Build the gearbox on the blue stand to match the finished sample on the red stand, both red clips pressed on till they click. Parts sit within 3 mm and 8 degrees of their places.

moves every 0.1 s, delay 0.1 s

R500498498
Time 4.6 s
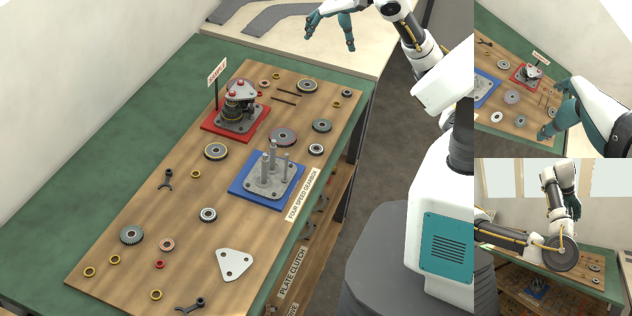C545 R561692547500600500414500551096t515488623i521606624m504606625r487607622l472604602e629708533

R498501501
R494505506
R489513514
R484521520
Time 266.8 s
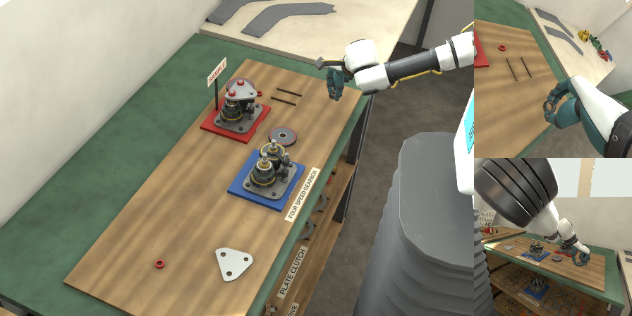C545 R570745562501600500476500597022t515527624i524564626m506564625r490543556l478542551e650669515

R468485454499472501500
R468484455500471500500
R467484455500471500500
R467484454499472500500
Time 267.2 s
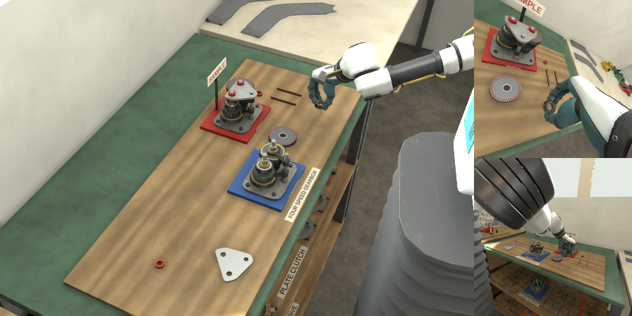C545 R557739543500600501440500580022t515527624i524564626m506564625r490543556l478542551e650672512

R467484454499472500500
R467484454500472500500
R467484454500472501500
R468485455499472500500
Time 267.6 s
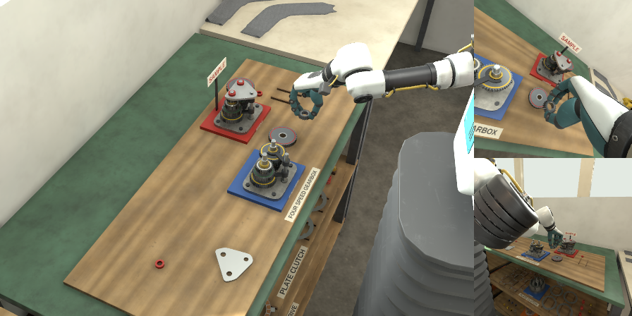C545 R544733525500600500414500551022t515527624i524564626m506564625r490543556l478542551e646684504

R468485455500472500500
R467484454500471500500
R468487454500471500500t500513497
R468492454499471500500
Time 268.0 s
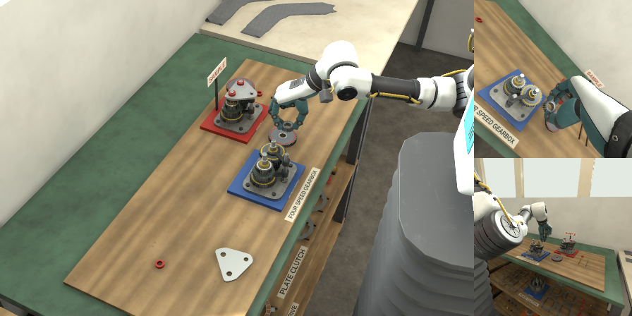C545 R531728507500600500401500513022t515527624i524564626m506564625r490543556l478542551e632697492

R470498457499474500500
R474502465500478500500
R481504474500483500500
R489505483500489500500
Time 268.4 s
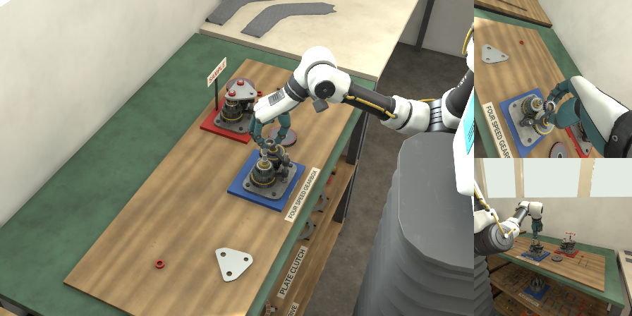C545 R520728492500600500402500481022t514527624i524564626m506564625r490543556l478542551e616704478

R495504490
R498502496500498500500
hold
hold
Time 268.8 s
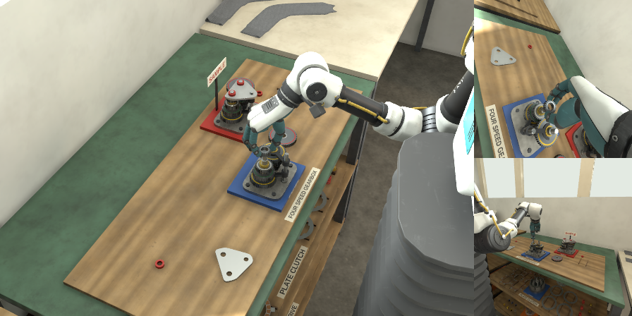C545 R519730490500600500403500476022t514527624i524564626m506564625r490543556l478542551e614705476

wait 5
Rt501514496m500494498
R501499500
hold
hold
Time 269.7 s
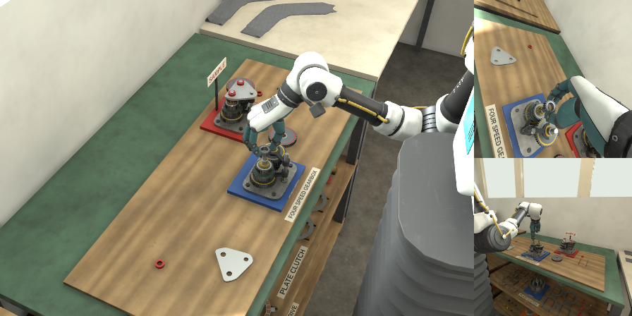C545 R519730491500600500403500476022t514527624i524564626m506564625r490543556l478542551e614705476

hold
R500504499500501500500
R501509499
R501513499
